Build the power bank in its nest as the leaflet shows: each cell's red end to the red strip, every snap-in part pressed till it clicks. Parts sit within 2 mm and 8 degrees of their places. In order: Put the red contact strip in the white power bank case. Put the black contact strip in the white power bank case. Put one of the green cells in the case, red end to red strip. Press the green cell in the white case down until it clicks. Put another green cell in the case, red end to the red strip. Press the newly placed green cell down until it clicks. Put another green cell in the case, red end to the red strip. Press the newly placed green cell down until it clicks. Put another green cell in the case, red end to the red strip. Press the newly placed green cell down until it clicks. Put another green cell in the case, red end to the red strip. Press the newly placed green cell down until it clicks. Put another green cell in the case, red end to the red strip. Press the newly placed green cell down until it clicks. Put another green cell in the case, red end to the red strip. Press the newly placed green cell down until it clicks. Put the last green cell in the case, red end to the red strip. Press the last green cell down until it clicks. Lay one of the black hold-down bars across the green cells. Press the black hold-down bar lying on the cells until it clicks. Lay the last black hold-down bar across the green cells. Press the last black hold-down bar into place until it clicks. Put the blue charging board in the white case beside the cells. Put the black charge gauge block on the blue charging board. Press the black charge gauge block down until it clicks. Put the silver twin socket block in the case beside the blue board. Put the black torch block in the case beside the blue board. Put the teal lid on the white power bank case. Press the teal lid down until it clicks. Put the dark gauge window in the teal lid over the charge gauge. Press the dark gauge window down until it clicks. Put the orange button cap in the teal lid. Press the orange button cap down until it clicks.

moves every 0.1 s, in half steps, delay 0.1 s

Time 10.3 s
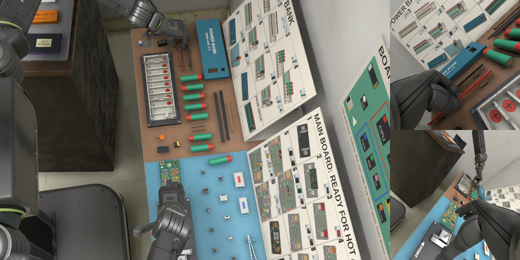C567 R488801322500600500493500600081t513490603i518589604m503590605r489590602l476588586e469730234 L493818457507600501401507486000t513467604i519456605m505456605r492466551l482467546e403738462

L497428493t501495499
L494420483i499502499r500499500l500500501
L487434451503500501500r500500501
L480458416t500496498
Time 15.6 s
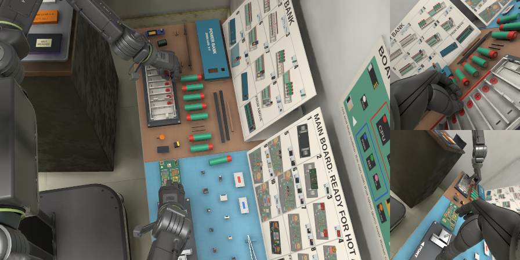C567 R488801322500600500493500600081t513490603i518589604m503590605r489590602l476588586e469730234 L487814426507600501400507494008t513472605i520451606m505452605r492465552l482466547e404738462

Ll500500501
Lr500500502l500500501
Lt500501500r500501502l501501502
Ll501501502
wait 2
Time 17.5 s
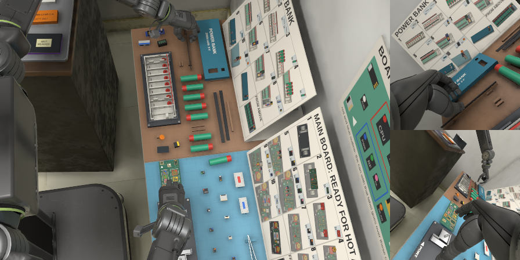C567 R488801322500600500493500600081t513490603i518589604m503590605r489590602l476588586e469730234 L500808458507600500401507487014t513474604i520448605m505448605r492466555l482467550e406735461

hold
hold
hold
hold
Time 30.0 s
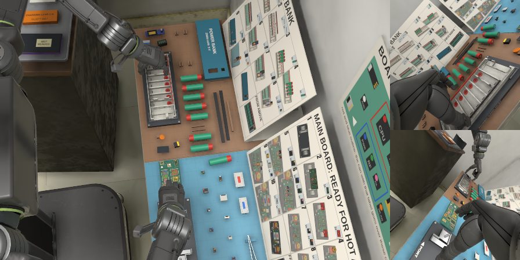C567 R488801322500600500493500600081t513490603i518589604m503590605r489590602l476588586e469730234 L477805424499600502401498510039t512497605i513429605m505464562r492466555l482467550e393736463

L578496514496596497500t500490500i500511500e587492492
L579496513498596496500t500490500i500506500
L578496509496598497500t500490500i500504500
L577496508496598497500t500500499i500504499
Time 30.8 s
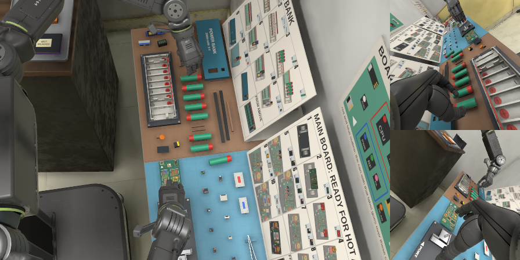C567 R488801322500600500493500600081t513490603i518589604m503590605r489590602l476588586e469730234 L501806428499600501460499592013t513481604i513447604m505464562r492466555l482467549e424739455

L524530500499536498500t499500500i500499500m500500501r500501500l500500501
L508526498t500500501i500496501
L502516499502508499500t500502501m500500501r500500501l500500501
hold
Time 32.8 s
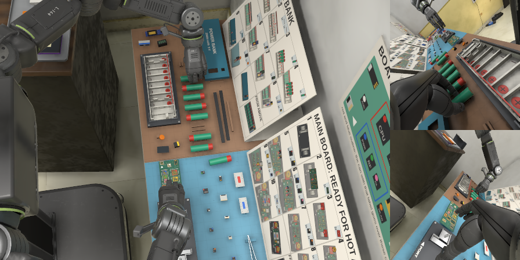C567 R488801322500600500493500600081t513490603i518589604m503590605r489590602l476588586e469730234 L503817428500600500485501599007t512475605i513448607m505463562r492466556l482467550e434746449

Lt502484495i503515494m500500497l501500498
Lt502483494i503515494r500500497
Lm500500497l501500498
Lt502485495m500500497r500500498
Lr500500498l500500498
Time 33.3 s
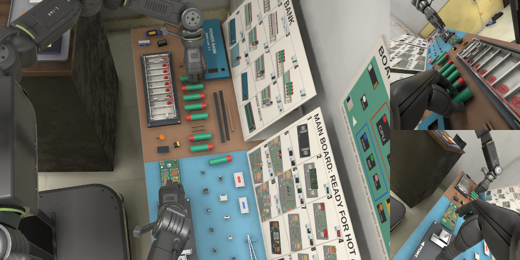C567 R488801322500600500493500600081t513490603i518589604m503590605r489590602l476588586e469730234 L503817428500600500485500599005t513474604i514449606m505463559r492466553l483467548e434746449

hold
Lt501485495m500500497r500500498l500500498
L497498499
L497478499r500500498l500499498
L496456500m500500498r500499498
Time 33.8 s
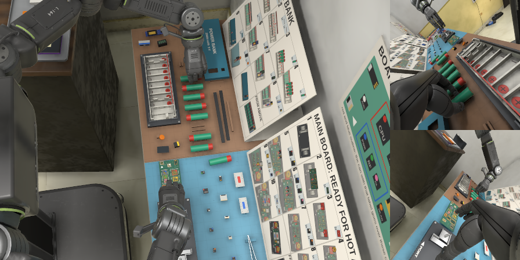C567 R488801322500600500493500600081t513490603i518589604m503590605r489590602l476588586e469730234 L503817428500600500485500599006t513474604i514449606m505463555r492467550l482467545e434746449

L490432503
L476424509
L445438529t502485495m500499499r500499499l500499499e448466534
L414462548e424472541
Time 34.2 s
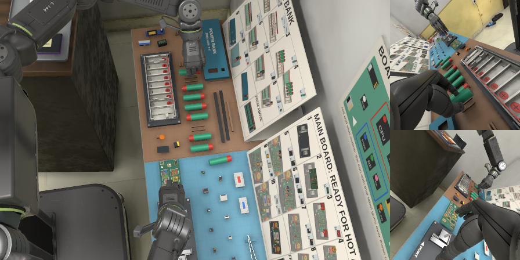C567 R488801322500600500493500600081t513490603i518589604m503590605r489590602l476588586e469730234 L501808429501600500485500599006t512474604i514449606m505463553r492466548l482466544e431743452

L388482562501502502500
L377494568
L389504560t503485495r499499499
L412512547
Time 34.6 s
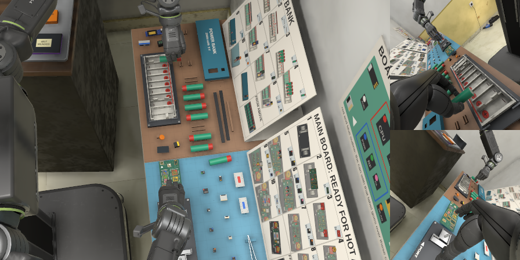C567 R488801322500600500493500600081t513490603i518589604m503590605r489590602l476588586e469730234 L485805439501600500485500599006t512474604i514449606m505462553r492465548l482465543e416738459

L443524529
L469534515
L487530504
hold
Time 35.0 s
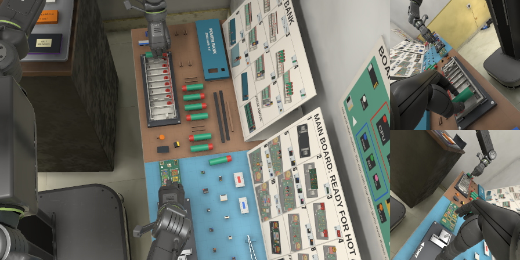C567 R488801322500600500493500600081t513490603i518589604m503590605r489590602l476588586e469730234 L476809444500600500486500599006t513474604i514449606m505462553r491464547l482465543e407739461

L497506499
hold
hold
hold
L498498496
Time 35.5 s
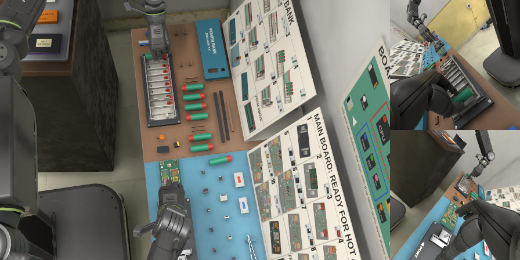C567 R488801322500600500493500600081t513490603i518589604m503590605r489590602l476588586e469730234 L476810444500600500486500599006t513474604i514449606m505462553r491464547l482465543e407739461

L500498496497498499500
hold
hold
L498502496
L498508496
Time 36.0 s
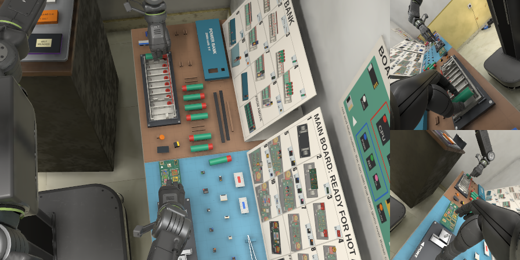C567 R488801322500600500493500600081t513490603i518589604m503590605r489590602l476588586e469730234 L476810444500600499485501599006t513474604i514449606m505462553r491464547l482465543e407739461

L498514496
L499516498t502488496i501511496
L497512499t500496499i500504499
Lt500501500i500499500
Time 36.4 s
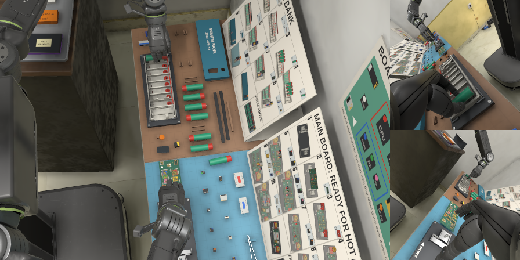C567 R488801322500600500493500600081t513490603i518589604m503590605r489590602l476588586e469730234 L476813443500600499485501599006t514474604i514449606m505462553r491464547l482465543e408740461

Lt500501500i500499500
Lt500502500i500498500
Lt500502500i500498500
Lt500504500i500496500
L499498498t500502500m500501502r500500501l500500501
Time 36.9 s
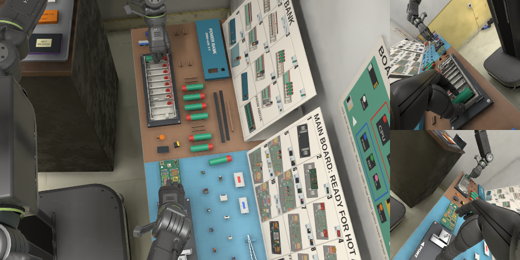C567 R488801322500600500493500600081t513490603i518589604m503590605r489590602l476588586e469730234 L476813444500600499485501599011t513477605i514446606m505462553r491464547l482465543e408740461

Lm500501505r500501503
Li499499500m500502506l500502504
Lm500501506r500501505l500501503
L499490498t499500500m500500505
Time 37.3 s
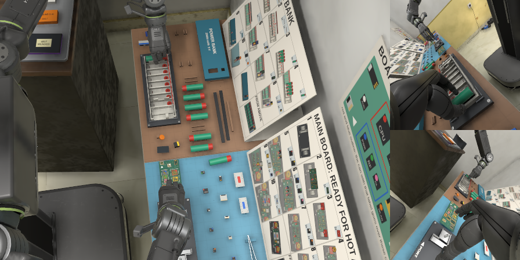C567 R488801322500600500493500600081t513490603i518589604m503590605r489590602l476588586e469730234 L476813444500600499485501599013t513479605i513443606m505464558r491465550l481466546e408740461

L499482498t500497500i500504500m500499504r500501505l501501504
L500476500t499495500i500507500
L499478498t500495500
L497484499t500495500i500505500
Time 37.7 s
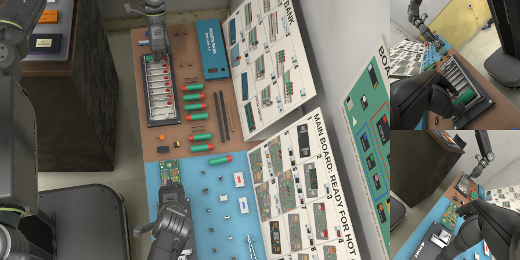C567 R488801322500600500493500600081t513490603i518589604m503590605r489590602l476588586e469730234 L476811444500600499485501599008t513476605i513447606m505463562r491466555l482467550e407740461

Lt500497499i500505499
Lt500493498i501509497m500500498r500500499l500499499
Lt500498500i501504500m499500500r500499500l500499500
L499498498t500498501i501503501
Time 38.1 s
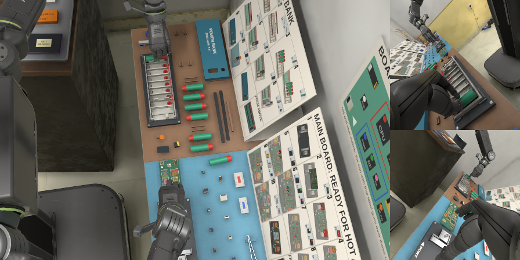C567 R488801322500600500493500600081t513490603i518589604m503590605r489590602l476588586e469730234 L476810444500600499485501599000t513470603i514455604m505463562r491466555l482467550e407739461

Lt500499501i500501501m500500501r500500501l500500501
Lt500496500i500504499
Lt500495500i500503499
L497506499t500495500
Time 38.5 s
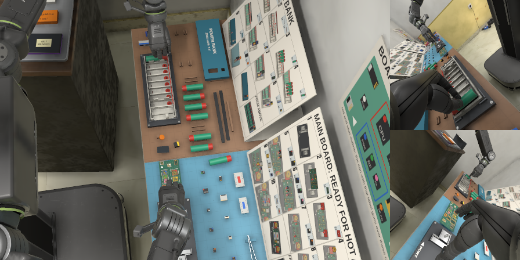C567 R488801322500600500493500600081t513490603i518589604m503590605r489590602l476588586e469730234 L476809444500600499485501599000t513468605i514457605m505463562r491466556l482467550e407739461

L497516499t500498499i500502499
L499524498t500495498i501506498m500500499r500500498l501500498
L498526496t501493497i502509497m500500497
Lt501492497r500500497
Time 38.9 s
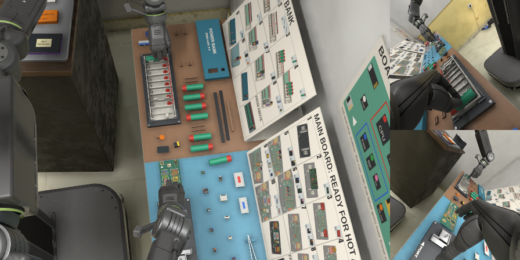C567 R488801322500600500493500600081t513490603i518589604m503590605r489590602l476588586e469730234 L476811444500600499485501599000t512466604i514457605m505463562r491466555l482467550e407740461

L497516499m500500497l500500498
Lm500500498r500500498
Lm500500498r500499498l500500498
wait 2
L498490501
L498470501501496502500
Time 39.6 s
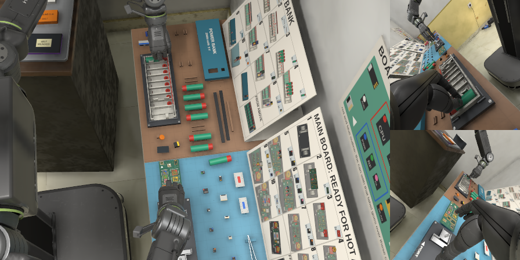C567 R488801322500600500493500600081t513490603i518589604m503590605r489590602l476588586e469730234 L476812443501600499485501599000t513467604i515458605m505463558r492465551l482467546e408741461

L503456496500484500500r500500499l500499500
L506452490500468500500i501508497m500500499
L512466483500446500500t501497499i500503499m500500501r500500501l500500501
L518480478500426500500t500506500i498493500m500500503r500501502
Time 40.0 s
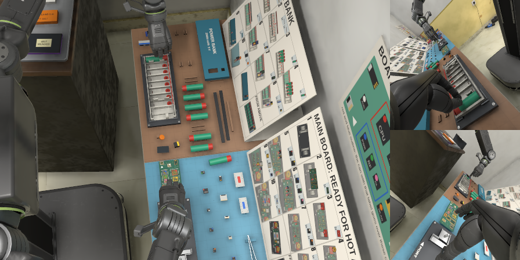C567 R488801322500600500493500600081t513490603i518589604m503590605r489590602l476588586e469730234 L477807443500600500475500597000t513466604i516458605m505463557r492465551l482466546e404738462

L524490475500412500500t500512500i498486500m500500505r500502503
L525496473500406500500i498486500r500501503l500500501
L525498473499404498500r500500502l500500501
L526496470499402498500l500500501
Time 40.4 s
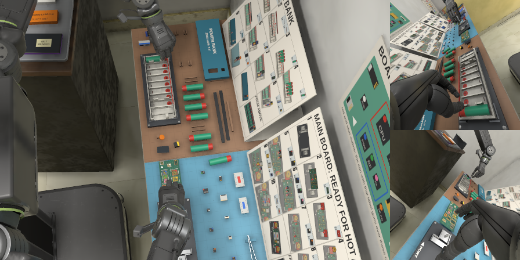C567 R488801322500600500493500600081t513490603i518589604m503590605r489590602l476588586e469730234 L481806440499600501433499575009t513476604i513445605m505463562r492467554l482467548e397737462

L526494470498402496500r500499501l500500501
L527494467498402496500l500500501e505496502
L528496466498404496500e522496500
L529494468500402496500l501500501
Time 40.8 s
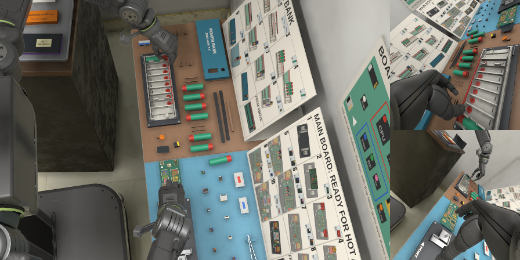C567 R488801322500600500493500600081t513490603i518589604m503590605r489590602l476588586e469730234 L484806436498600500407498536012t513478604i513443605m505463562r492466555l482467549e396737463

L531494472500402496500
L531494472502400495500
L532494474502400495500l500501501
L529496473503400496500
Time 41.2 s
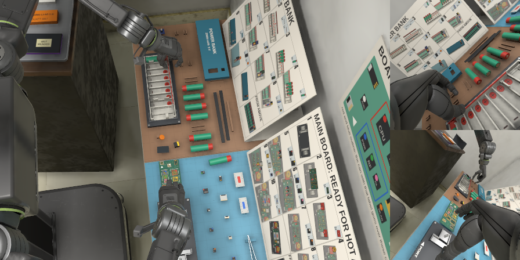C567 R488801322500600500493500600081t513490603i518589604m503590605r489590602l476588586e469730234 L488806431498600499401498484013t513478604i513443605m505463562r492466555l482467549e403737462

L529496473503400496500
L527498469502402499500e621498460
L526500470500408500500e637448448
Re501500502 L523498474501412502500e642406430
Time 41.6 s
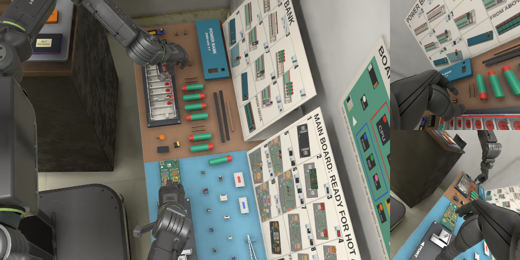C567 R488801322500600500493500600081t513490603i518589604m503590605r489590602l476588586e469730234 L493805427500600498424499435013t513478604i513443605m505463562r492466555l482468550e418740458

L522496481504412503500e638386414
L522492485505406502500e631396398
L524494486505406502500e619418388
L523500483505408502500e602442389
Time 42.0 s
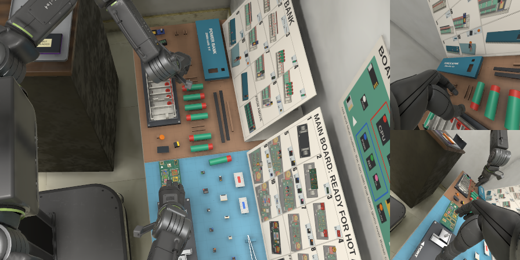C567 R488801322500600500493500600081t513490603i518589604m503590605r489590602l476588586e469730234 L497806422500600497463497407013t513478604i513443605m505463562r492466555l482468550e439725446

L521512483504422503500e582472403
L514524487503444501500e564492421
L508526489503466501500e542502444
L502518495
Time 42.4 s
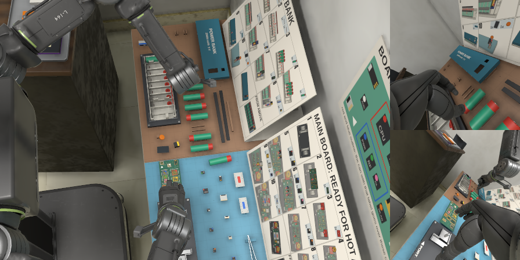C567 R488801322500600500493500600081t513490603i518589604m503590605r489590602l476588586e469730234 L501808420500600499506499400013t513478604i513443605m505463562r492466555l482468550e452718431

hold
hold
hold
hold
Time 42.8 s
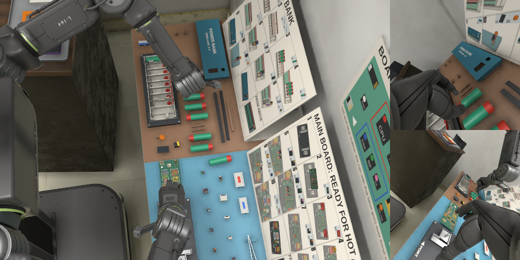C567 R488801322500600500493500600081t513490603i518589604m503590605r489590602l476588586e469730234 L501810419500600500513500401013t513478604i513443605m505463562r492466555l482468550e455719427

hold
L508500503
L516500506500498500500
L519498507
L513500505
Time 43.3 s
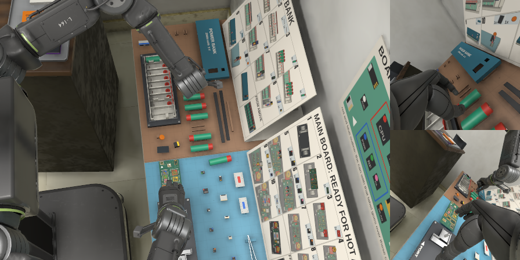C567 R488801322500600500493500600081t513490603i518589604m503590605r489590602l476588586e469730234 L503811420500600500514500401013t513478604i513443605m505463562r492466555l482468550e456719427

L505512502
L500526500
L498536501
L498538501t500498501i500503500
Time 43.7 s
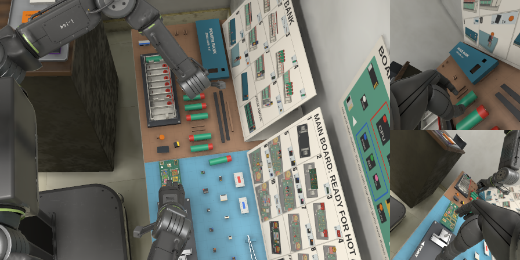C567 R488801322500600500493500600081t513490603i518589604m503590605r489590602l476588586e469730234 L504813420500600500514500401013t513478604i513443605m505463562r492466555l482468550e457721426

L498530501t500496500i500505500
L497520499t500496500i500505500
Lt500495500i500506500
Lt500500499i500503500
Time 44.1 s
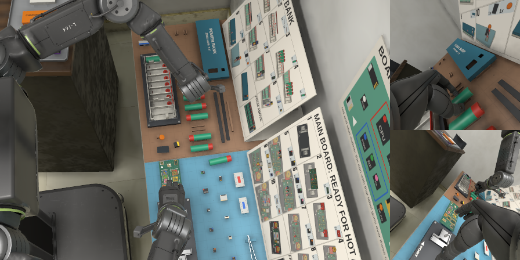C567 R488801322500600500493500600081t513490603i518589604m503590605r489590602l476588586e469730234 L504818420500600500514500401008t513475605i513447606m505463562r492466555l482468550e458725425

Lt500495499i501507498l500500499
Lt501489496i502512495m500500497r500500497l501500498
Lt501485495i502515494
Ll501500498
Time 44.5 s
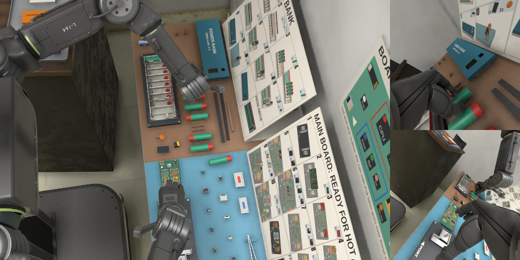C567 R488801322500600500493500600081t513490603i518589604m503590605r489590602l476588586e469730234 L504818420500600500514500401007t513475604i513449605m505463561r492466554l482468549e458725425

Lt501485495m500500497r500500498l501500498
Lt501485496r500500498
Lm500500497r500500498l500500498
hold
L498496501m500500498r500500498l500500498
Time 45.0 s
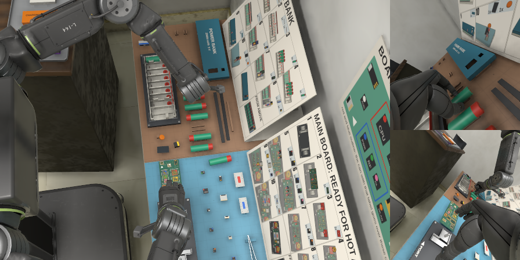C567 R488801322500600500493500600081t513490603i518589604m503590605r489590602l476588586e469730234 L504818420500600500514500401006t513474604i513449605m505463557r492466551l483468547e458725425

L498478501
L496456502500502500500m500500498r500500498l500499498e493468503
L495434503500510500500
L491424504500524500500
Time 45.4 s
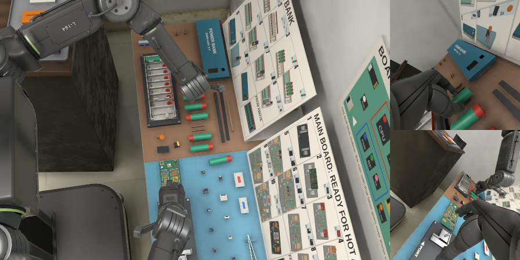C567 R488801322500600500493500600081t513490603i518589604m503590605r489590602l476588586e469730234 L504815420500600500514500401006t513475604i513449605m506463555r492466549l482467545e457723426

L482438509500546500500m500499498r500499499l500499499
L476460514500568500500
L470480516500584500500
L468492517500594500500e425498580
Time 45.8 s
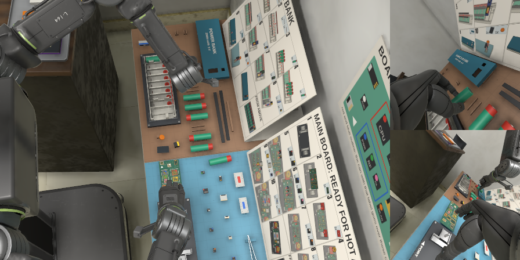C567 R488801322500600500493500600081t513490603i518589604m503590605r489590602l476588586e469730234 L503806421500600500493500400007t513475604i513449605m506462553r492466548l482466543e452714431

L468496516500598500500r499499499l500499500e408524595
L466498516500600500500e390548604
L467498518500600500500e374560602
L467498518499600498500e364570592
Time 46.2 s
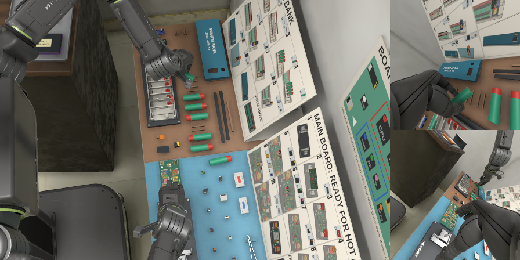C567 R488801322500600500493500600081t513490603i518589604m503590605r489590602l476588586e469730234 L497805424499600500438499421007t513475604i513449605m506462553r491465547l482465543e433718449

L467498520499600498500e365570574
L467498523501600497500e368566557
L467498523501600497500e377556543
L467498523499600498500e390548530
